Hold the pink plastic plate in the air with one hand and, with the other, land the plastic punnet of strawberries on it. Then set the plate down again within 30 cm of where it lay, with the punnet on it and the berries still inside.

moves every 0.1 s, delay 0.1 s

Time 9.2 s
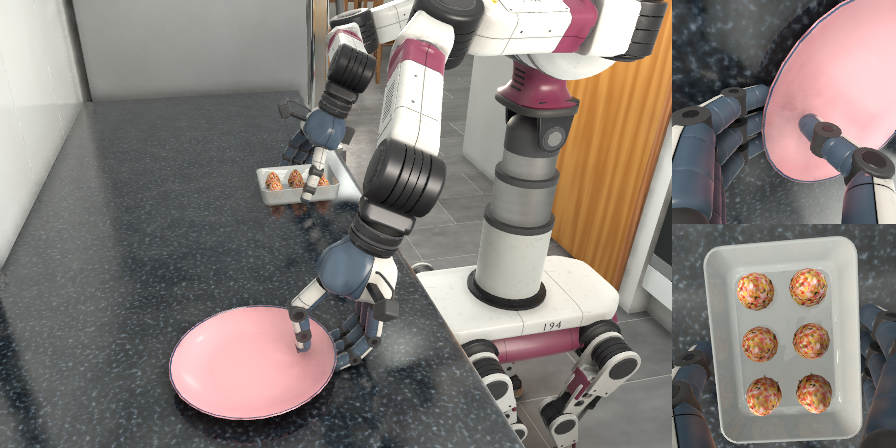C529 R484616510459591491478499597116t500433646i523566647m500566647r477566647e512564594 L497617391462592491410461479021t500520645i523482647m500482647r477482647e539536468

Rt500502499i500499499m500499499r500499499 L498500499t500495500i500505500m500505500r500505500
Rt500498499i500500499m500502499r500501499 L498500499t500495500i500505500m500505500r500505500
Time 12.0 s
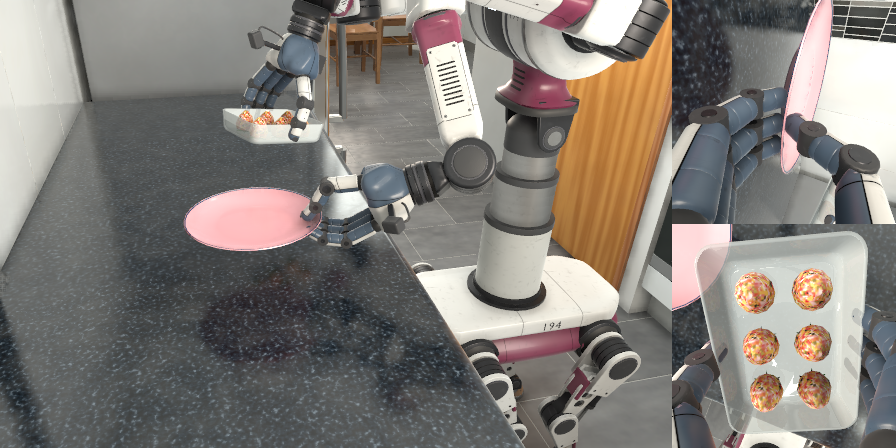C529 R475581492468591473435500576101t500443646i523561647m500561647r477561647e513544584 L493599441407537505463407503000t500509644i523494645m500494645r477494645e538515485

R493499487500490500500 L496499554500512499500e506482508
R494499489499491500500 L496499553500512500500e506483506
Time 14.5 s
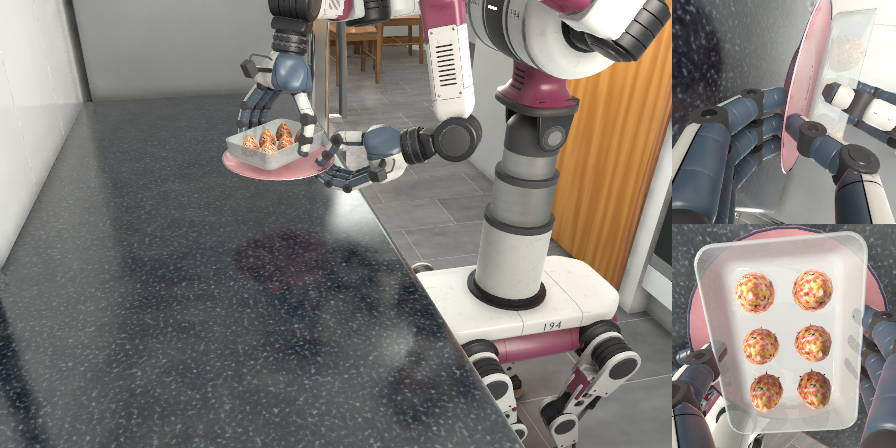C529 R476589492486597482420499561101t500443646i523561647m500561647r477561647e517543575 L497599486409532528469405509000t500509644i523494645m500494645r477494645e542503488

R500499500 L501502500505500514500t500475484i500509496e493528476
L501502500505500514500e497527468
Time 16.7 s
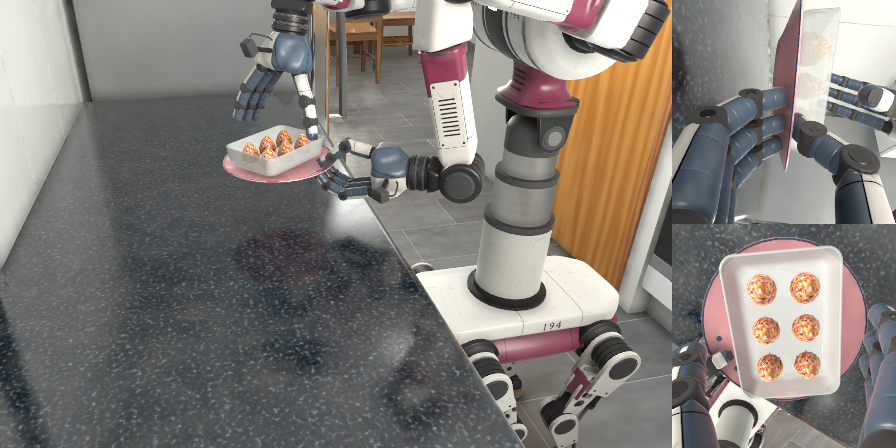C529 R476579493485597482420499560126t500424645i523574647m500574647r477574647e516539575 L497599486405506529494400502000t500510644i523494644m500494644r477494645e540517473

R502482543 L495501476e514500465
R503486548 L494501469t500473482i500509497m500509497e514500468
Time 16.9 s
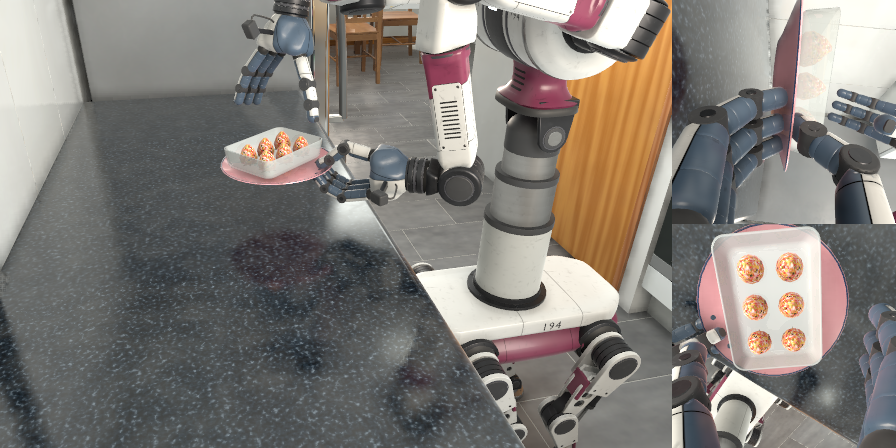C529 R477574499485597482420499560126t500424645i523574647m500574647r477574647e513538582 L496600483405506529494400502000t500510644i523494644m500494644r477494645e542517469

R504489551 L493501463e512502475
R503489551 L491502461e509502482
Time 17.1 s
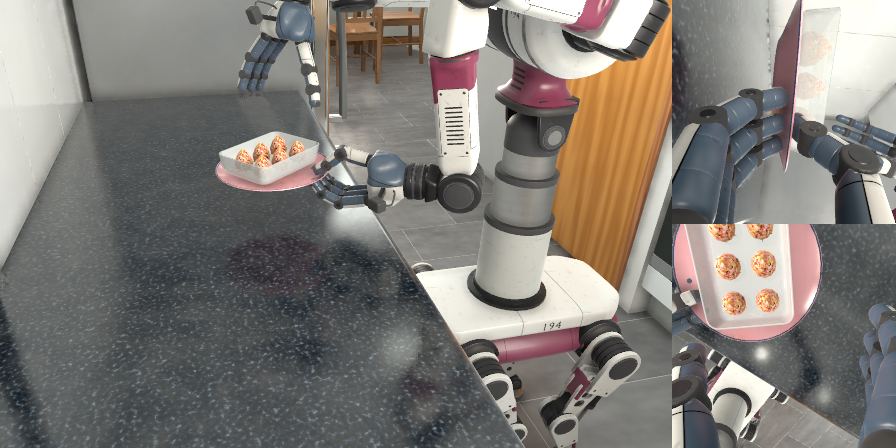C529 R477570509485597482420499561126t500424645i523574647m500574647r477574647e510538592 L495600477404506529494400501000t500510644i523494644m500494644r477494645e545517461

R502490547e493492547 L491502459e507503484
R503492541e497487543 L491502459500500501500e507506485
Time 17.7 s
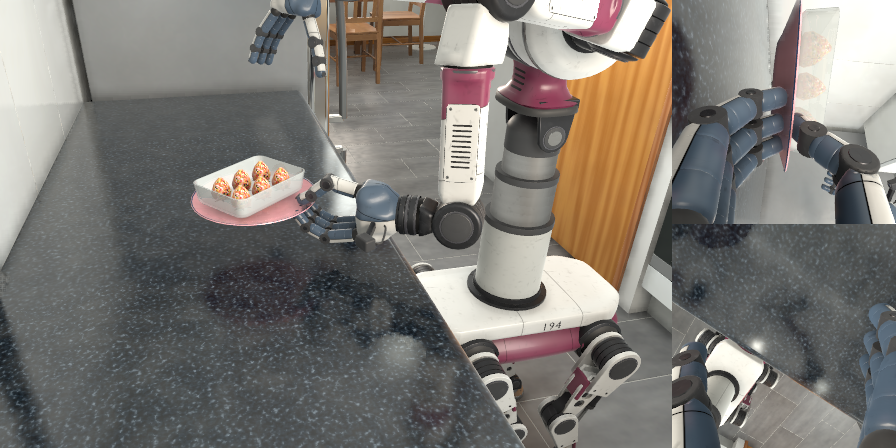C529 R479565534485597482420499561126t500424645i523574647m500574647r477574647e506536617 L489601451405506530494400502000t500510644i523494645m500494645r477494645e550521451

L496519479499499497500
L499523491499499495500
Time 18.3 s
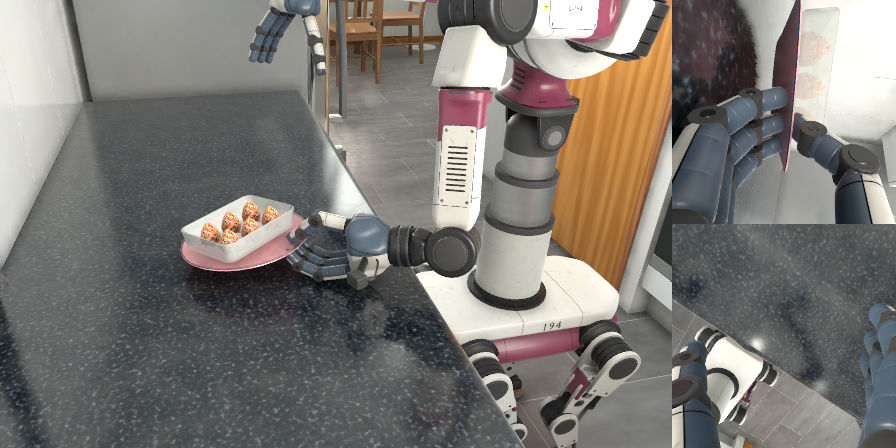C529 R479565535486597482420499560126t500424645i523574647m500574647r477574647e506535617 L487612441406517529484401505000t500510644i523494645m500494645r477494645e549527450

L499503500496500488500
L500503501495500486500
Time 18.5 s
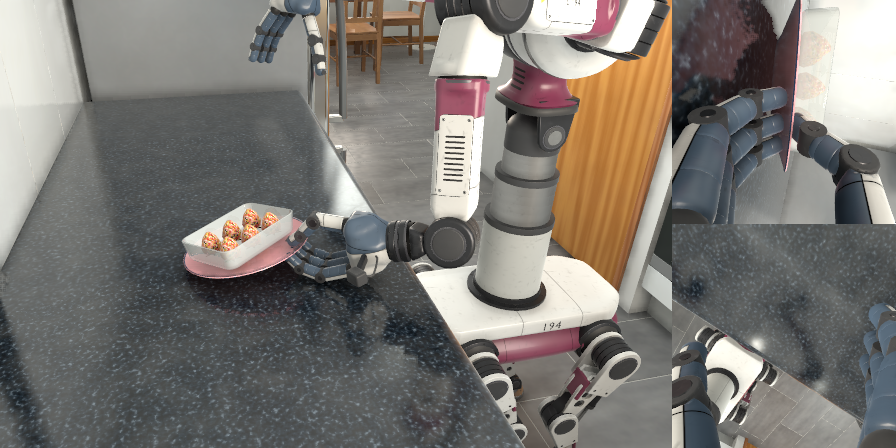C529 R479565535486597482420499560126t500424645i523574647m500574647r477574647e507535618 L487613441407525528476403507000t500510644i523494645m500494645r477494645e548524452

L500503500495500484500
L499502500495500484500
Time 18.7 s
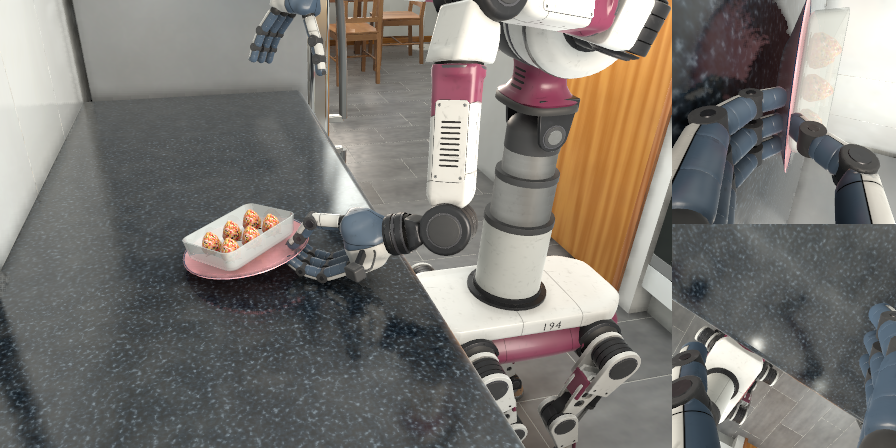C529 R479565535486597482420499560126t500424645i523574647m500574647r477574647e507535618 L487614441411535527466406511000t500509644i523494645m500494645r477494645e547520455

L499502501495500484500
L499502501495500484500e493485526
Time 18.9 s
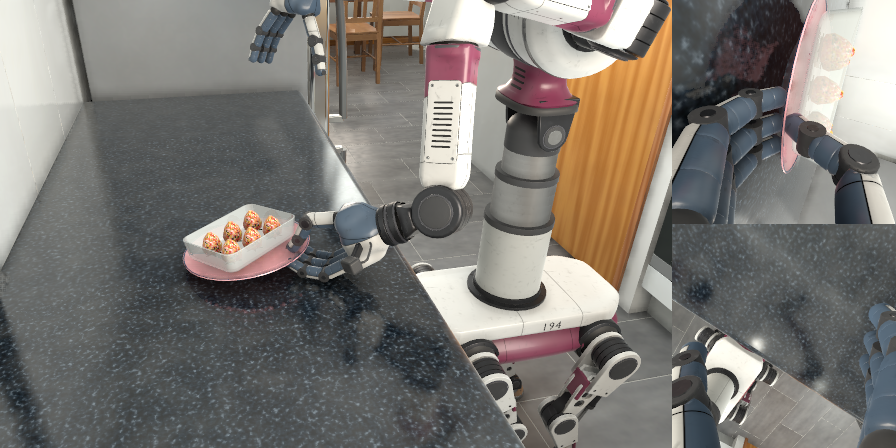C529 R479565535486597482420499560126t500424645i523574647m500574647r477574647e507535618 L487615441415547526456411514000t500508643i523493645m500493645r477494645e546516459

L499502501495500484500
L499502500495500485500
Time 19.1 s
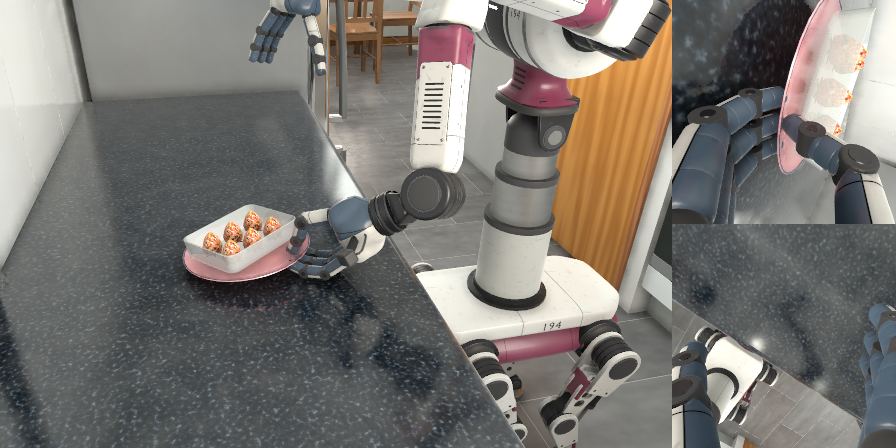C529 R479565535486597482420499560126t500424645i523574647m500574647r477574647e506535618 L487616442422557524446418517000t500508643i523493645m500493645r477493645e545513464

L498501500496500488500
L499502500497499490500i500512495m500511495r500511495
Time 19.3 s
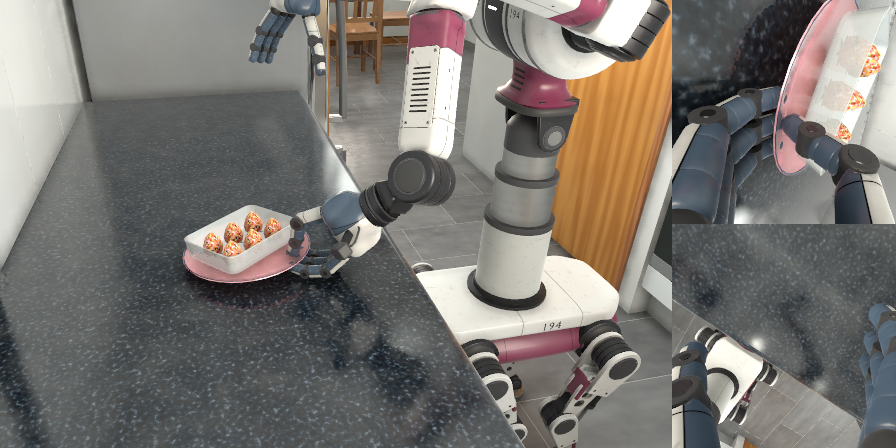C529 R479565535486597482420499560126t500424645i523574647m500574647r477574647e506535617 L487616442428566522437425520000t500507643i523493646m500493646r477493646e544511469

L499501500498499492500
L499500500498500494500
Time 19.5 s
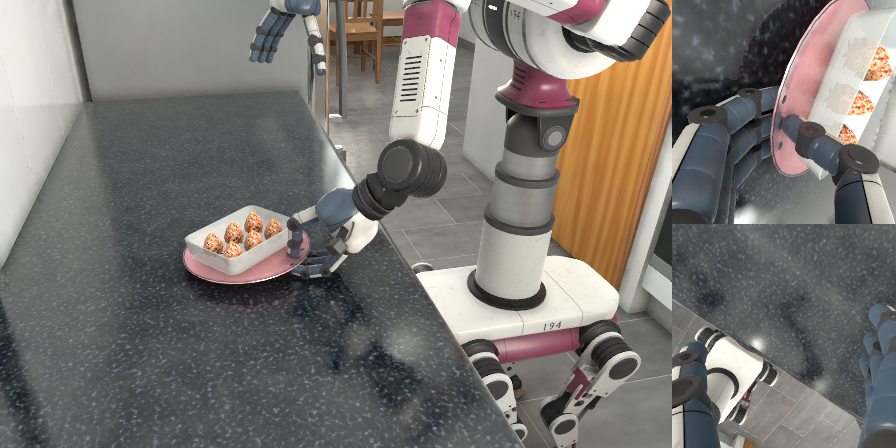C529 R479565535486597482420499560126t500424645i523574647m500574647r477574647e506535618 L487617441433572520431430521000t500507642i523492646m500492646r477493646e543510472

hold
hold
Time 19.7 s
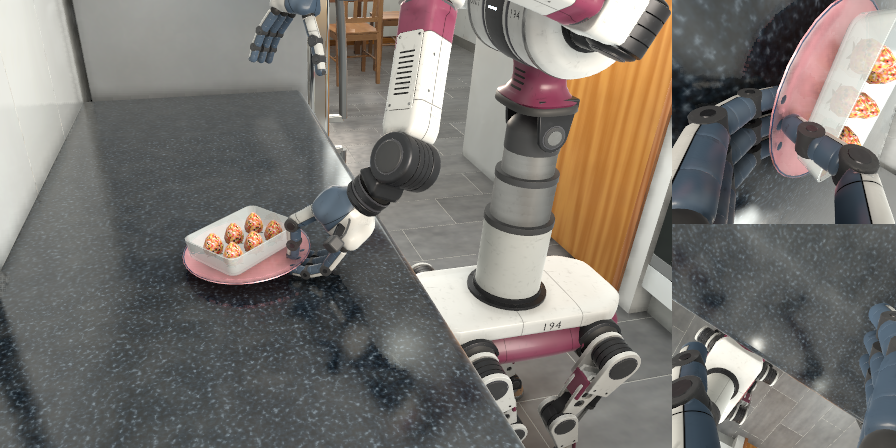C529 R479565535486597482420499560126t500424645i523574647m500574647r477574647e506535618 L487617441437575519428434522000t500507642i523492646m500492646r477492646e543510474

Lt500477485m500512495r500512495
L500500500500500499500
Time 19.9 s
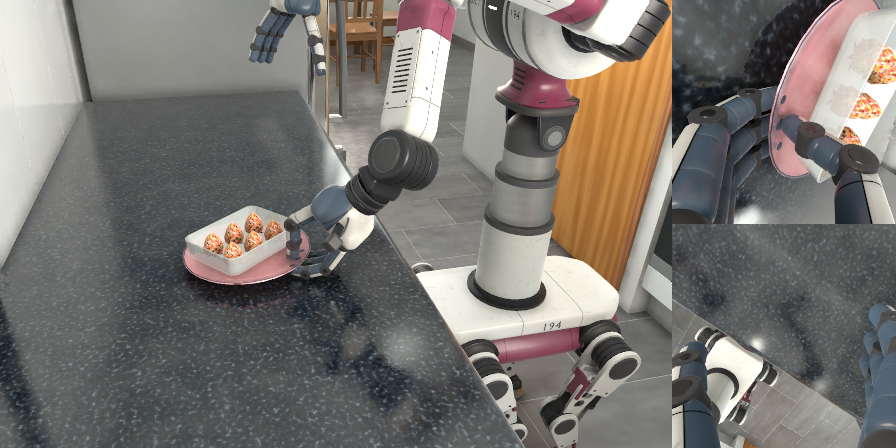C529 R479565535486597482420499560126t500424645i523574647m500574647r477574647e506535618 L487617441437576519428434522000t500507642i523492646m500492646r477492646e543509474

hold
hold
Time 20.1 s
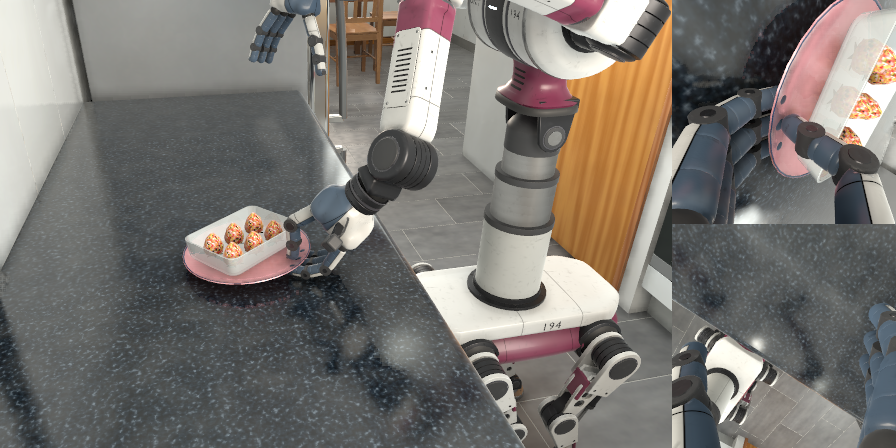C529 R479565535486597482420499560126t500424645i523574647m500574647r477574647e506535618 L487617441438576519427435522000t500507642i523492646m500492646r477492646e542509474

hold
Lt500488493i500507497m500507497r500507497
L501500500t500499500i500501500m500501500r500501500
Lt500501500i500499500m500499500r500499500
Lt500502500i500497500m500497500r500497500
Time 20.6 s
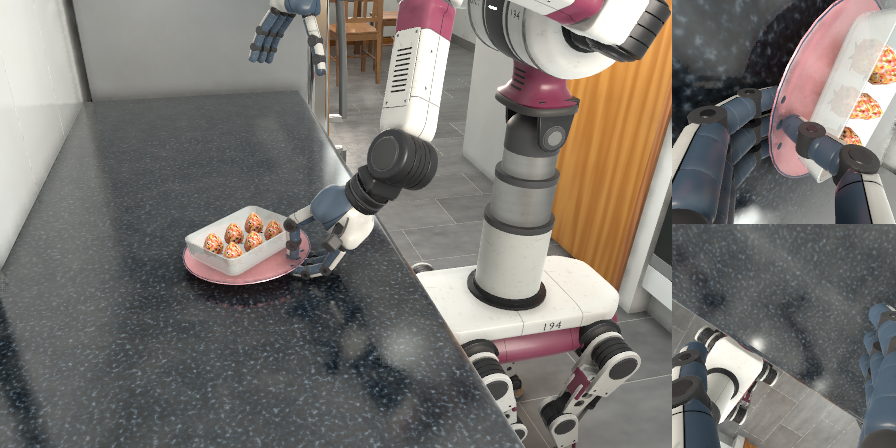C529 R479565535486597482420499560126t500424645i523574647m500574647r477574647e506535618 L487617441438576519427435522000t500508643i523492646m500492646r477492646e542509474

Lt500503500i500496500m500496500r500496500
Lt500507501i500493500m500493500r500493500
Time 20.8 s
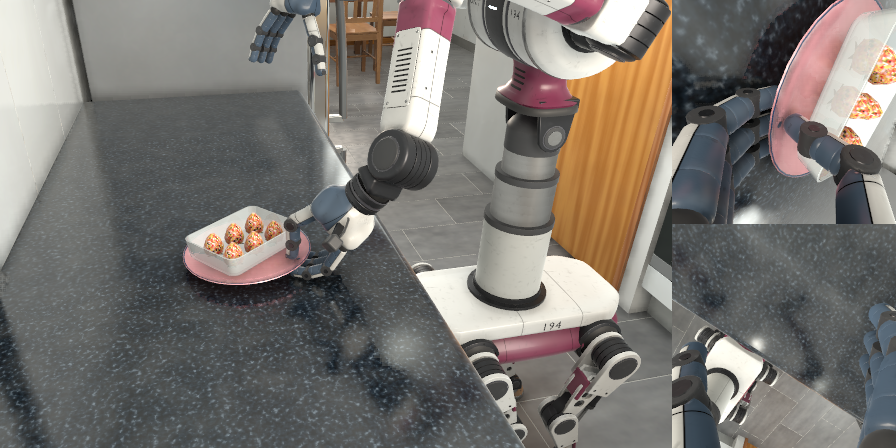C529 R479565535486597482420499560126t500424645i523574647m500574647r477574647e506535618 L487617441438576519427435522001t500509643i523490647m500490647r477490646e542509474

Lt500508501i500494500m500494500r500494500
hold
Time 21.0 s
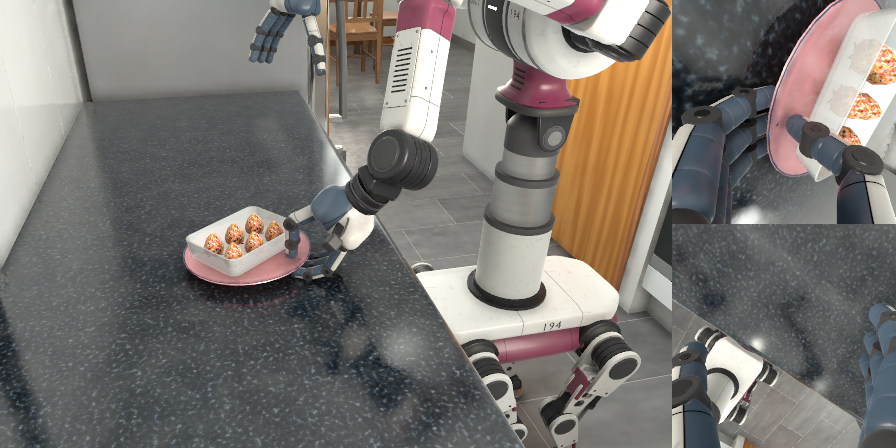C529 R479565535486597482420499560126t500424645i523574647m500574647r477574647e506535618 L487617441438576519427435522006t500511643i523487647m500487647r477487647e542509474

Lt500504501
hold
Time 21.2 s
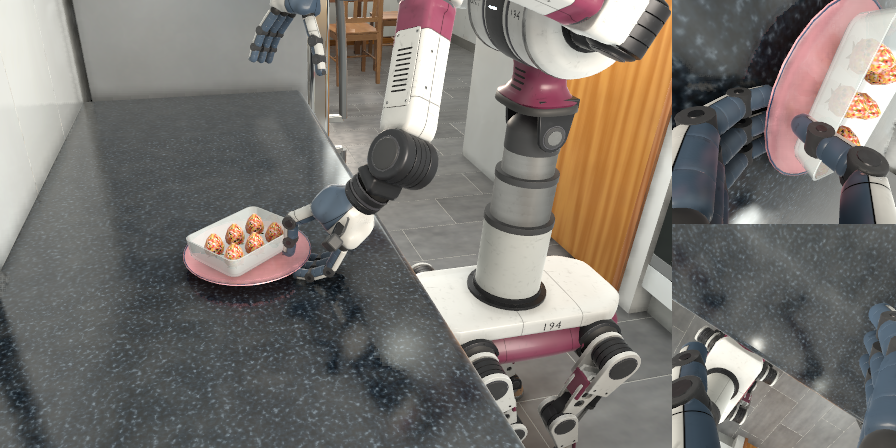C529 R479565535486597482420499560126t500424645i523574647m500574647r477574647e506535618 L487617441438576519427435522014t500516644i523484646m500484646r477484646e542509474

L501501500
L502501499
L503501499t500501500
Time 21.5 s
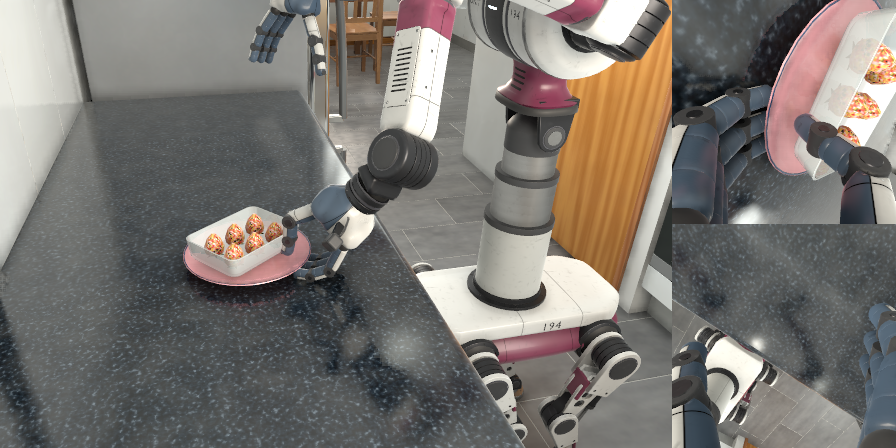C529 R479565535486597482420499560126t500424645i523574647m500574647r477574647e506535618 L487617441438576519427435522016t500518644i523484646m500484646r477484646e543509474

L503501499r500498501
L503501499i500498501m500498501
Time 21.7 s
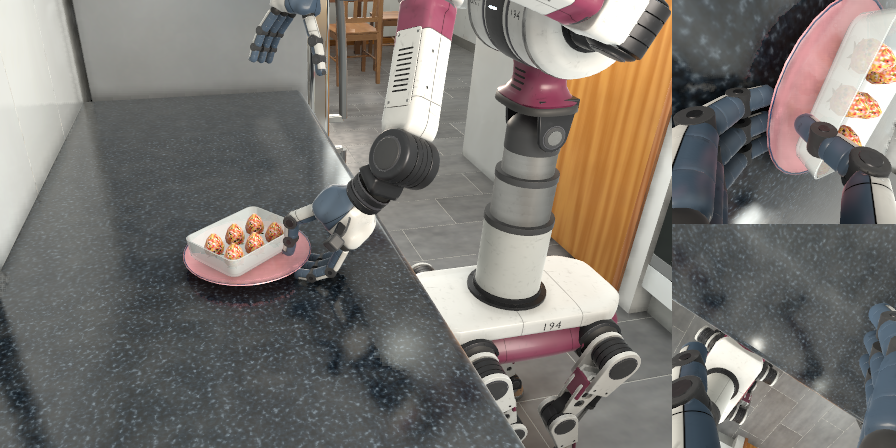C529 R479565535486597482420499560126t500424645i523574647m500574647r477574647e506535618 L488617441438576519427435522016t500518644i523484646m500484646r477484646e543509474

L503501499
L507500498
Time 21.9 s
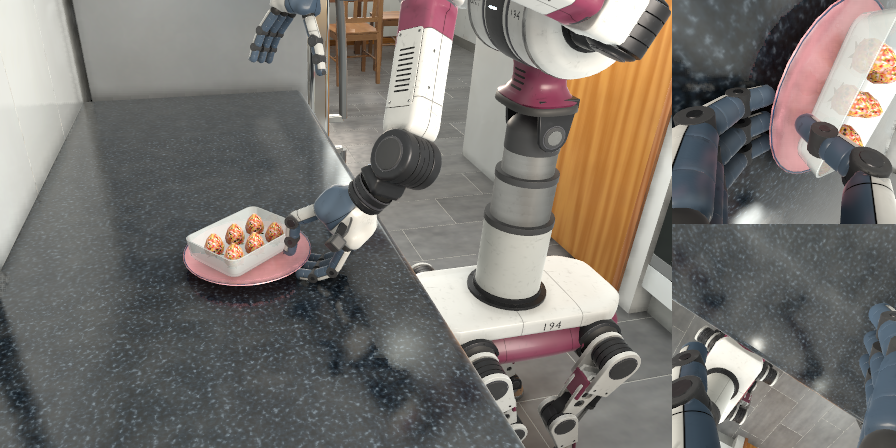C529 R479565535486597482420499560126t500424645i523574647m500574647r477574647e506535618 L488617441438576519427435522017t500518644i523484646m500484646r477484646e543509474

L512499496e501498500
L517492495t500509500i500489500m500489500r500488500
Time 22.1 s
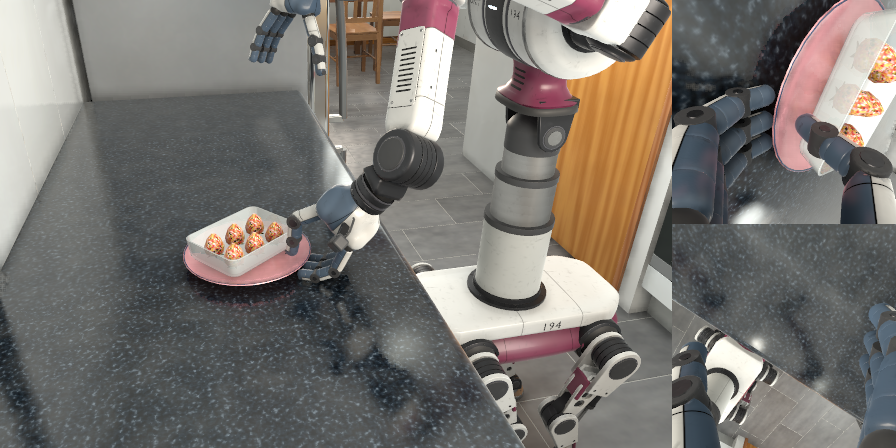C529 R479565535486597482420499560126t500424645i523574647m500574647r477574647e506535618 L489617441438576519427435522017t500518644i523483647m500483647r477483647e543509473

L519481495499500499500t500517501i500482500m500482500r500482500
L521470494t500520500i500481499m500481499r500481499
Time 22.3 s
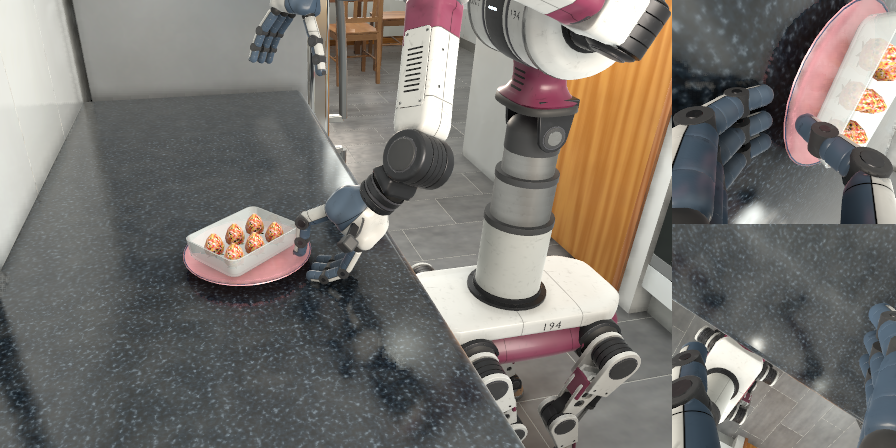C529 R479565535486597482420499560126t500424645i523574647m500574647r477574647e506536618 L493616440438576519427435522021t500520644i523481647m500481647r477481647e544507474

L522464494
L521463493t500509500e516471504
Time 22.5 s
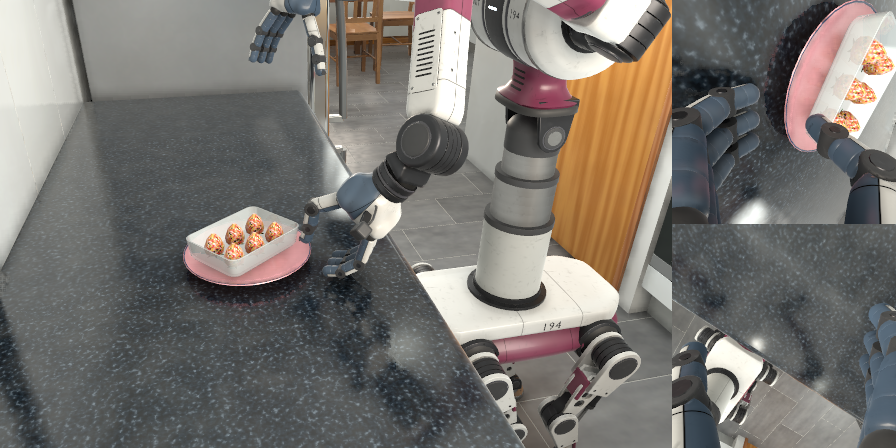C529 R479565535486597482420499560126t500424645i523574647m500574647r477574647e506535617 L497610438439577518427436523044t500530645i523469647m500469647r477469647e546502474

L520465493i500497500m500497500r500497500e515474506
L516470495t500502500e513479505
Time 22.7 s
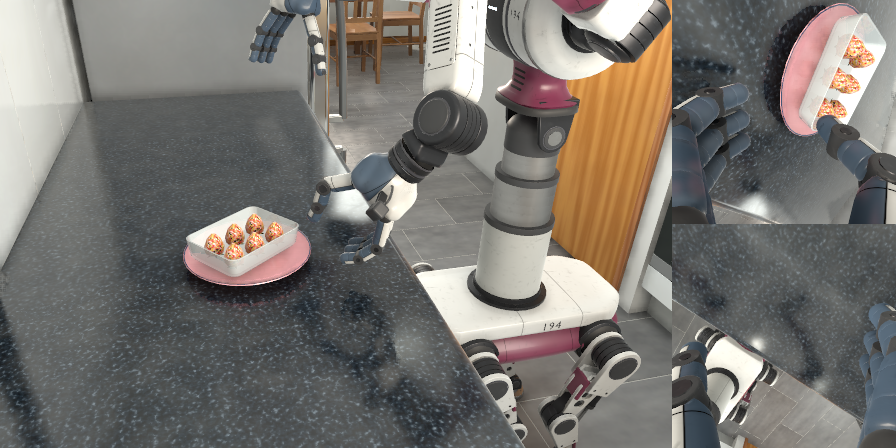C529 R479565535486597482420499560126t500424645i523574647m500574647r477574647e506535618 L502602437438577518427436523057t500538645i523463646m500463646r477463646e550495475

L512478497e510485503
L507487498e506491502
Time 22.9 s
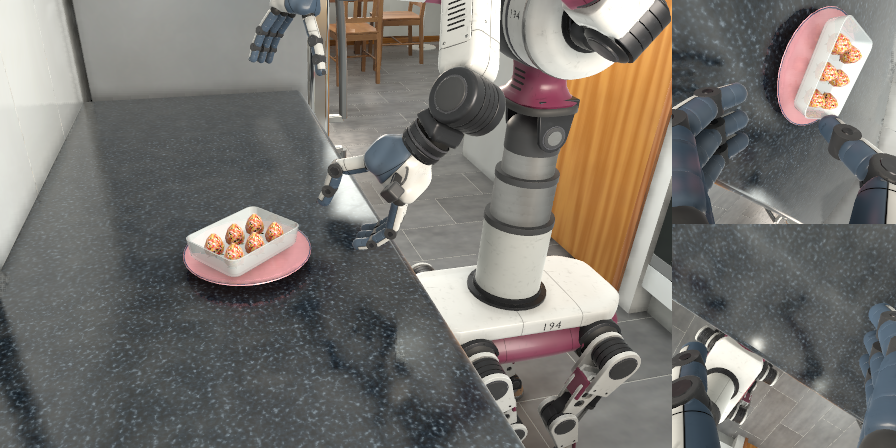C529 R479565535486597482420499560126t500424645i523574647m500574647r477574647e506535618 L506595436439577518427436523059t500539645i523462646m500462646r477462646e553490476

L503495499e503497500
Le501500500
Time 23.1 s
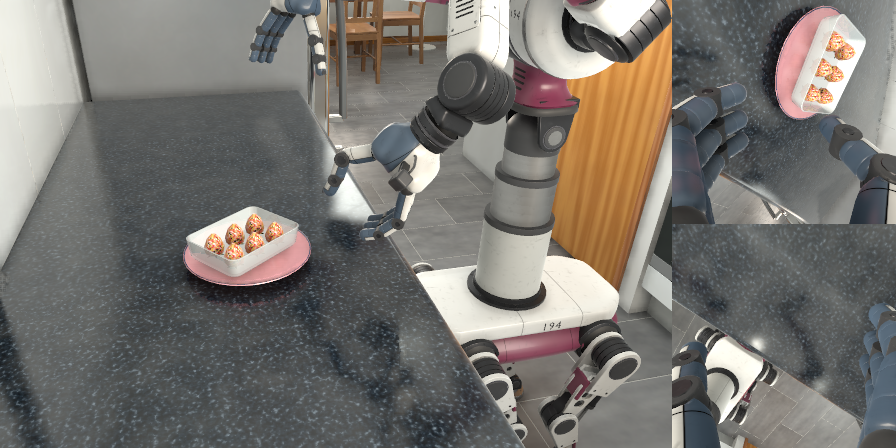C529 R479565535486597482420499560126t500424645i523574647m500574647r477574647e506535618 L508592435439577518427436523060t500539645i523462647m500462646r477462646e554488477

hold
hold
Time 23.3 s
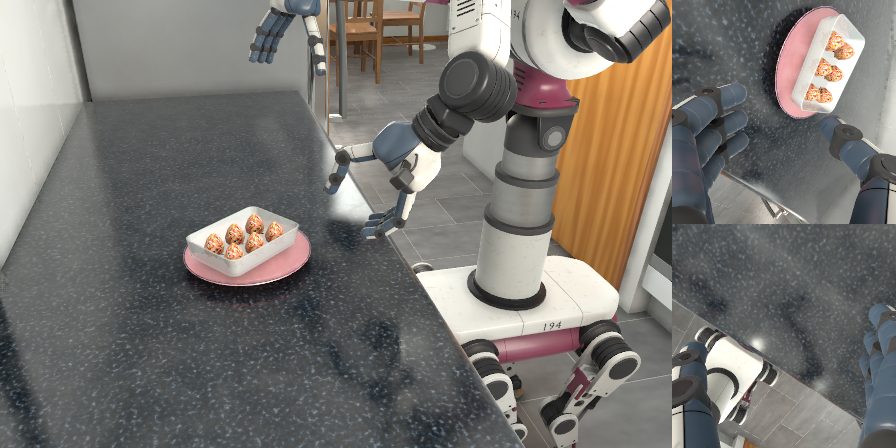C529 R479565535486597482420499560126t500424645i523574647m500574647r477574647e506536618 L508592435439577518427436523060t500539645i523462647m500462646r477462646e554488477

hold
hold
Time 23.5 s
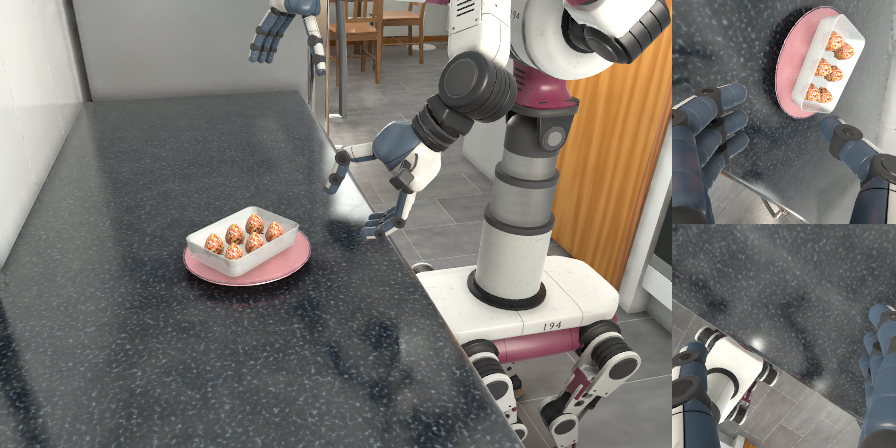C529 R479565535486597482420499560126t500424645i523574647m500574647r477574647e506536617 L508592435439577518427436523060t500540645i523462647m500462646r477462646e554488477

hold
hold
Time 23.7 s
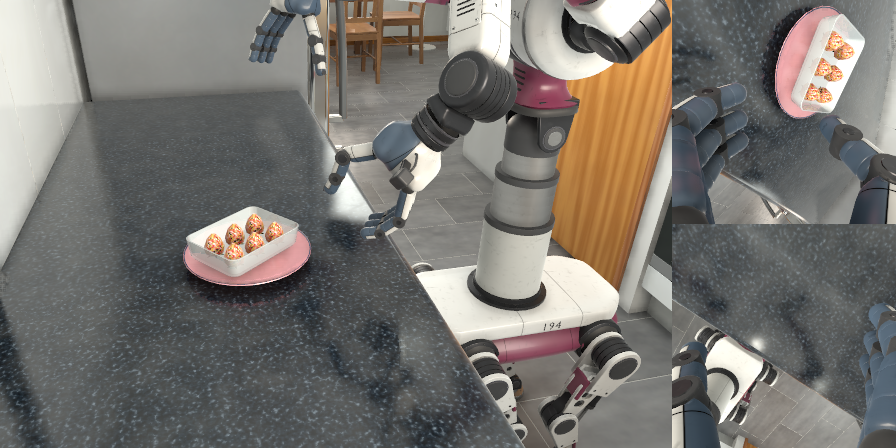C529 R479565535486597482420499560126t500424645i523574647m500574647r477574647e506536618 L508592435439577518427436523060t500540645i523462647m500462646r477462646e554488477

hold
hold
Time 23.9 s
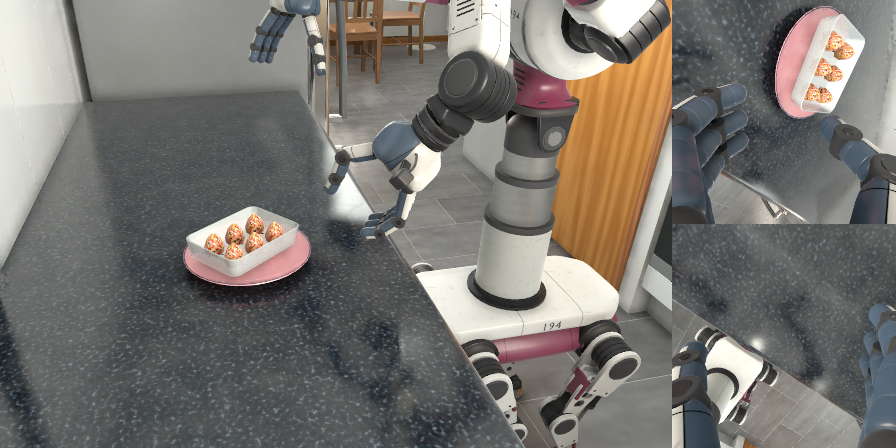C529 R479565535486597482420499560126t500424645i523574647m500574647r477574647e506536617 L508592435439577518427436523060t500540645i523462647m500462646r477462646e554488477

hold
hold
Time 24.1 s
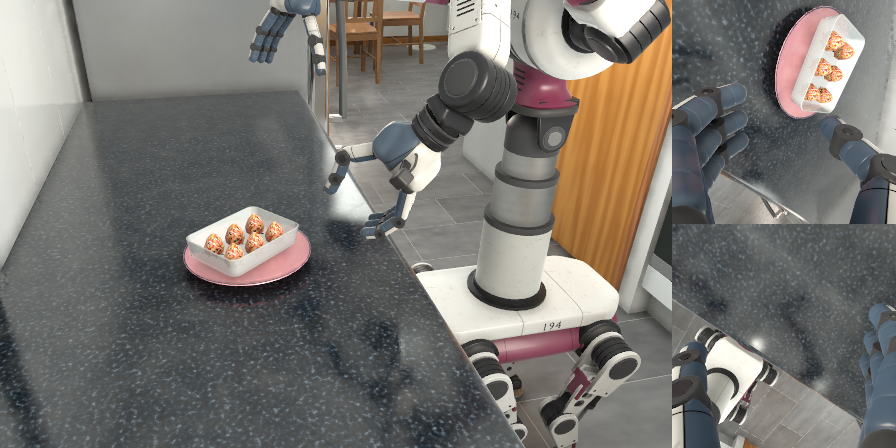C529 R479565535486597482420499560126t500424645i523574647m500574647r477574647e506536617 L508592435439577518427436523060t500540645i523462647m500462646r477462646e554488477

done
